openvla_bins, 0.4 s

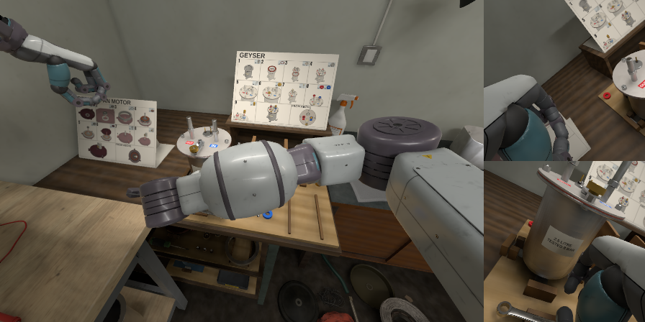R -134 129 602, -4 63 78, 38 -71 59, 11, tips 24 36 133, 26 80 135, 8 54 93. L -413 -157 508, 0 77 64, -37 60 -71, 0, tips 24 -49 133, 29 -65 135, 9 -54 85. Base. Head 11 40. Camera 575, 0 -77 -64

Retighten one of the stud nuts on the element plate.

140 72 82 121 121 118 23 128 128 128 128 128 128 128 128 128 128 128 128 128 128 128 0 128 128 128 128 128 128 128 128 128 128 128 128 128 128
